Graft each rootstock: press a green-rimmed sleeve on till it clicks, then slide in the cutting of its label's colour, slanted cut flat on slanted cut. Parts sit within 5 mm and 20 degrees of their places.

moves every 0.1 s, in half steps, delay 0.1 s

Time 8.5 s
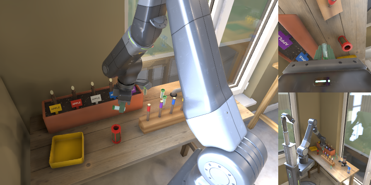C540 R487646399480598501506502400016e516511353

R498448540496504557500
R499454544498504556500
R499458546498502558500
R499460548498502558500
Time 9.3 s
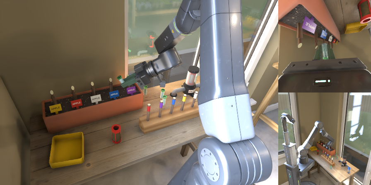C540 R487627419414551501499501400016e543513372

R512462565501504555500
R515464566500504551500
R514478554501502537500
R509496537501502520500
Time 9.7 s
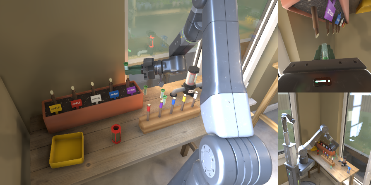C540 R490620434401514504496500400016e551525388

R504502516500500508500
R500500502
R499498496500500500500
hold
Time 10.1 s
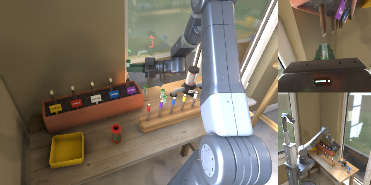C540 R491620438400508504496500400016e553530392

R499502496
R499510496
R499518496
R499520496
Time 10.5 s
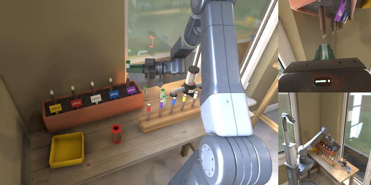C540 R491622438400508505495500400016e553531393

R499514496
R500508498
hold
hold
